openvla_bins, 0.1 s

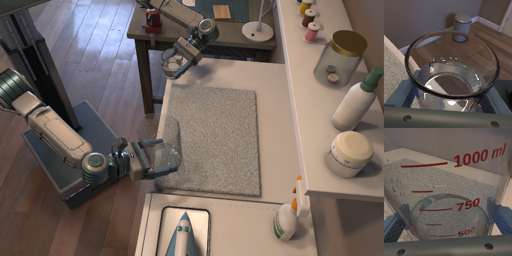R -78 81 945, 88 -14 45, 43 62 -66, 107. L -83 -225 1205, -71 71 -1, -64 -63 45, 74. Camera 929, 3 -60 -80

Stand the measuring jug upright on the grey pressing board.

136 125 135 135 129 138 226 135 116 139 128 128 128 149
